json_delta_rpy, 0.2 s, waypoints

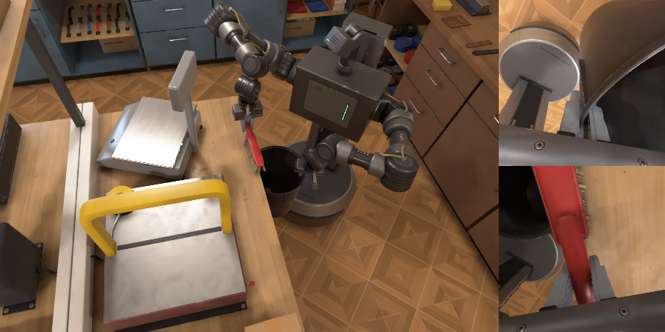R 424 -225 908, 4 5 -100, 73 -68 0, 22. L 400 41 762, -20 -25 -95, 44 -89 14, 7. Camera 1213 248 1972, -49 -28 -82, -54 84 3

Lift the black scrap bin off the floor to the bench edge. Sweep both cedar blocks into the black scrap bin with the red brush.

{"right": {"position": {"x": -1.3, "y": 1.3, "z": 1.3}, "rotation": {"roll": 0.4, "pitch": -0.3, "yaw": 0.1}, "grip": 0.00}, "left": {"position": {"x": 0.1, "y": -0.7, "z": 1.6}, "rotation": {"roll": -0.7, "pitch": -0.5, "yaw": 0.0}, "grip": 0.00}}
